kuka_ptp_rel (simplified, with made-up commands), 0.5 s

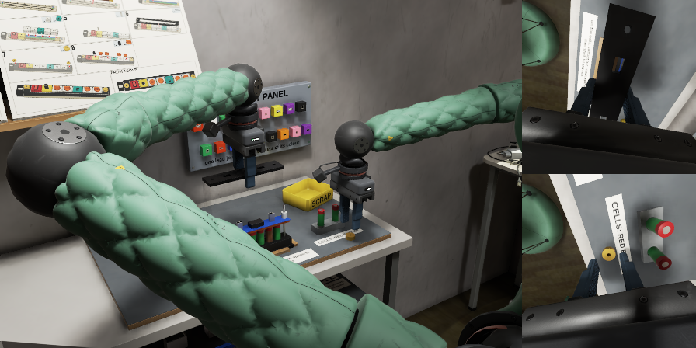R joints 113 54 -111 122 -80 81 -15, 645 -234 66, 0 0 -100, 98 -18 0, 33. L joints 115 27 -101 97 112 -88 -33, 756 -1 213, 0 0 -100, 98 -19 0, 41. Torso joints 476. Camera -70 626 656, 71 -58 -39, -64 -77 -3

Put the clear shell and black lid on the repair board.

R: PTP_REL {A1 1.27, A2 -9.02, A3 3.24, A4 -7.44, A5 5.16, A6 1.55, A7 1.24}
R: GRIP(27.1)
L: PTP_REL {A1 -0.42, A2 6.40, A3 -1.67, A4 -2.48, A5 -1.66, A6 -1.52, A7 -8.71}
L: GRIP(37.0)
